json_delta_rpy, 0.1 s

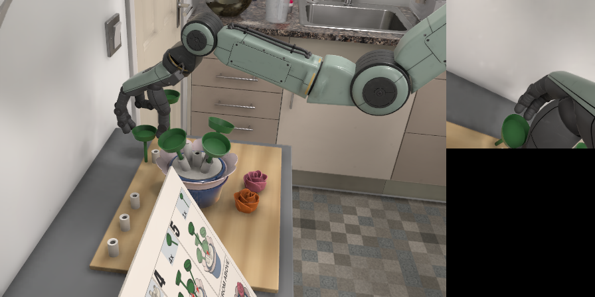R 804 58 102, 2 0 -100, 100 0 2, 58, tips 19 17 149, 31 94 150, 8 94 150, -13 48 80. Camera 359 838 603, 27 -81 -52, -94 -34 5

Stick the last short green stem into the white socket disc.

{"arm": {"grip": 0.42, "thumb": {"thumb_x": 0.0, "thumb_y": -4.7, "thumb_z": 0.0}, "index": {"index_x": 0.0, "index_y": 1.6, "index_z": 0.0}, "middle": {"middle_x": 0.0, "middle_y": -2.4, "middle_z": 0.0}}}
